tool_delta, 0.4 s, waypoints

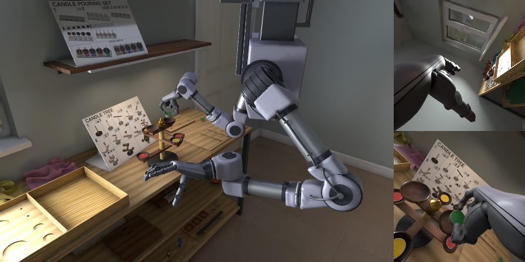R -139 584 1385, -2 100 2, -88 -3 47, 19, tips 16 22 109, 23 69 110, 5 44 66, -12 42 58, -28 39 53. L -100 542 696, -66 61 -44, 74 62 -25, 96, tips 15 12 123, 26 -105 124, 5 -106 125, -16 -106 122, -40 -102 103. Base. Camera 851, 1 44 90, 100 -1 0

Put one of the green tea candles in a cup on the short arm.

R501501511500500500485t501503499i500497499m500500501r500500501l500500501 L500500500t500500500i500500500m500500500 B500500500
